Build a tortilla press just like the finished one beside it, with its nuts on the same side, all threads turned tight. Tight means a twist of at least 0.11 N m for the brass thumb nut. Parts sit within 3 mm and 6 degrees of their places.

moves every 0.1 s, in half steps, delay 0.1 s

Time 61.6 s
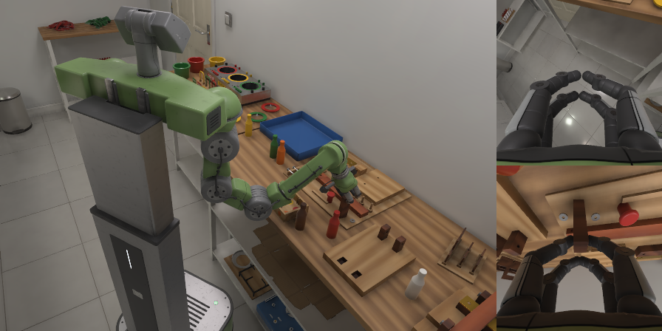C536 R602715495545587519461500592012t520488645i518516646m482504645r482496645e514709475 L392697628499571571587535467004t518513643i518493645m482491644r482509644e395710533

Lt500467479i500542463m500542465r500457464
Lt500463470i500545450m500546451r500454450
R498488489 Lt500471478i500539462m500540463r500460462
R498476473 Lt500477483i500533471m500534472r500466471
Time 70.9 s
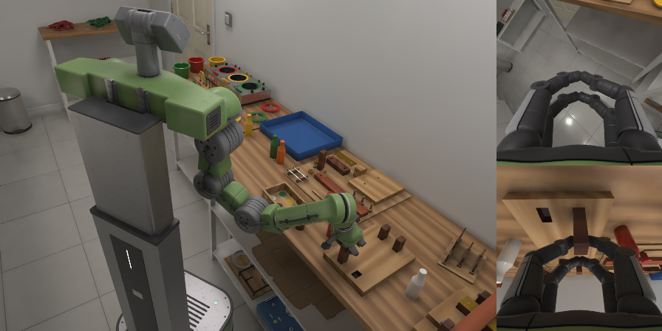C536 R589717439537588529443497582010t519489644i518515645m482504645r482496645e510703455 L392697628499571571587535467000t518508641i518497643m482494642r482505641e395710533

hold
R500502500 Lt500502501i500498501m500500501r500501501
Lt500480489i500526482m500526482r500474483
Lt500465476i500545459m500544460r500456461
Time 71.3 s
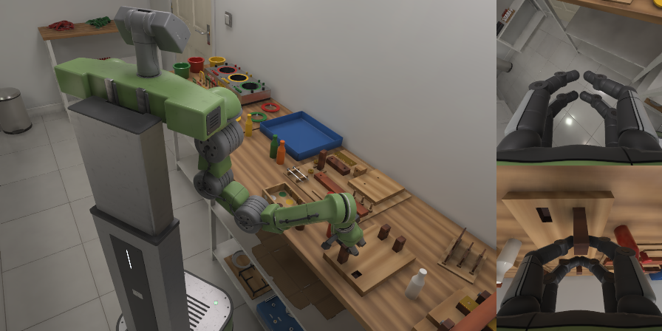C536 R589717439537588529443497582010t519489644i518515645m482504645r482496645e510703455 L392697628499571571587535467000t518509642i518497643m482495643r482506642e395710533

Lt500465472i500543453m500545452r500455453
Lt500472479i500538464m500539464r500461464
Lt500478485i500532473m500533473r500467474
Lt500484490i500526481m500526481r500474482
Lt500490494i500518489m500519488r500482489
Lt500496498i500511495m500511494r500489495
Lt500502501i500502500m500503499r500498500
Rt499539471i501445450 Lt500506503i500494504m500496503r500505503
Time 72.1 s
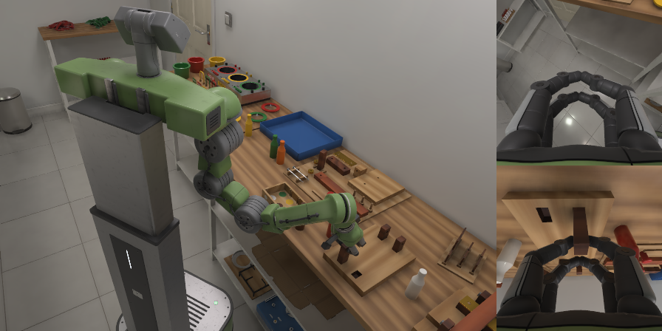C536 R589717439537588529443497582010t519489644i518515645m482504645r482496645e510703455 L392697628499571571587535467000t518509641i518497643m482494642r482505642e395710533

Rt499534476i501449460m500455457r500545457
Rt500516492i501474488m500476486r500524486 Lt500499500i500501500m500503499r500498499
Rt501500500i500500501m500499500r500501500 Lt500479488i500528480m500528481r500472481
Rt501499500i500501500m500501500r500499500 Lt500464475i500545456m500545458r500455459
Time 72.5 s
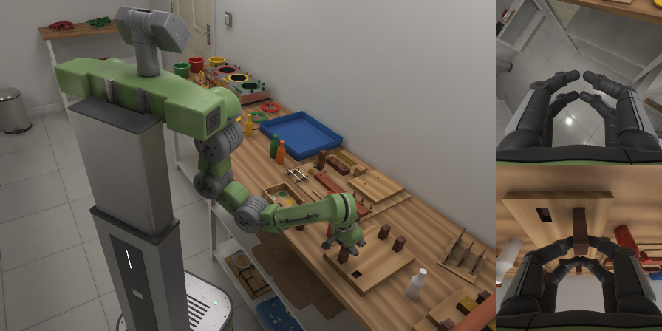C536 R589717439537588529443497582012t519488644i518516645m482505646r482495646e510703454 L392697628499571571587535467000t518509642i518497643m482495642r482506642e395710533

Rt500499500i500501500m500501500 Lt500466472i500543452m500545453r500455454
Rt500499499i500501499m500501499r500499499 Lt500472479i500538463m500539464r500461465
Rt500496500i500503500m500503500r500496500 Lt500479484i500532472m500533472r500468473
Rt500491501i500507500m500512500r500488500 Lt500485489i500526480m500527480r500474481
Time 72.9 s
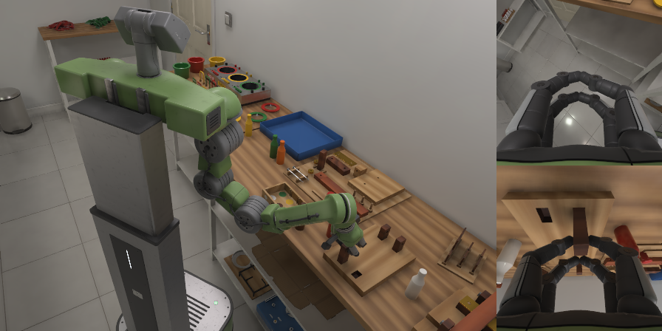C536 R589718439537588529443497582018t519485644i518519645m482508645r482492646e510703455 L392697628499571571587535467000t518506640i518497642m482495641r482504641e395710533

R497500499t500489502i500508501m500513501r500487501 Lt500491494i500519488m500519488r500482488
Rt500494502i500504501m500511501r500489501 Lt500496498i500511494m500511494r500489494
Rt500499501i500499501 Lt500502502i500501501m500503500r500498500
Rt500502500i500496500 Lt500506503i500494504m500495503r500505503
